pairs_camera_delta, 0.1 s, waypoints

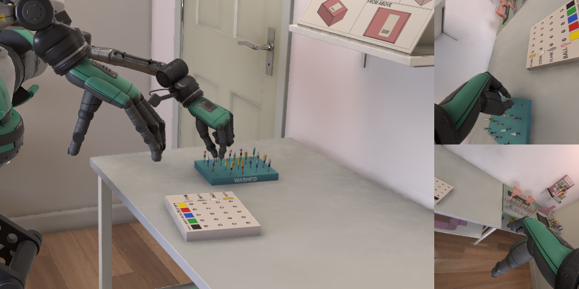R -147 6 1044, -4 95 30, 100 2 8, 96, tips 15 -12 123, 21 106 124, 4 106 125, -13 107 122, -28 104 102. L 2 21 1745, 17 89 42, -81 -12 57, 0, tips 15 -39 124, 16 -56 125, 6 -44 73, -10 -40 65, -21 -40 58. Camera 614, 4 -95 -30

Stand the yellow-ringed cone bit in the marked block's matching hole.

R: position x=-1 y=+1 z=-1 | L: position x=+1 y=-11 z=-66 rotation rx=+0.6 ry=-0.2 rz=+1.4 thumb thumb_x=+0 thumb_y=-2 thumb_z=+0 index index_x=+0 index_y=+1 index_z=+0 middle middle_x=+0 middle_y=+0 middle_z=+0 ring ring_x=+0 ring_y=+0 ring_z=+1 little little_x=+0 little_y=+1 little_z=+1
